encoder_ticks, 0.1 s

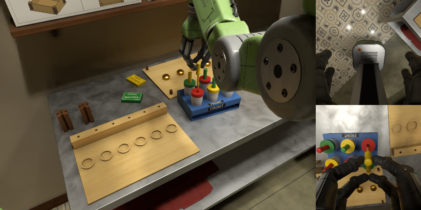R joints 60 16 35 64 116 152 15, 332 -625 201, 0 0 -100, 74 67 0, 10, tips 18 -13 147, 18 13 147, -18 7 144, -18 -7 144. L joints -30 -34 86 61 119 149 -120, 389 15 218, 0 0 -100, 0 -100 0, 126, tips 18 74 147, 18 -74 147, -18 -74 147, -18 74 147. Torso joints 812. Base. Camera 178 0 554, 34 -70 -63, -92 -39 -6
2725,2235,2442,2773,3372,3779,2216,10,18,-13,147,18,13,147,-18,7,144,-18,-7,144,1701,1665,3026,2739,3403,3743,678,126,18,74,147,18,-74,147,-18,-74,147,-18,74,147,812,0,0,2048

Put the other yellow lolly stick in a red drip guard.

2724,2237,2439,2773,3374,3776,2219,0,18,-8,145,18,5,144,-18,5,144,-18,-5,144,1700,1665,3026,2739,3402,3743,678,126,18,74,147,18,-74,147,-18,-74,147,-18,74,147,812,0,0,2048
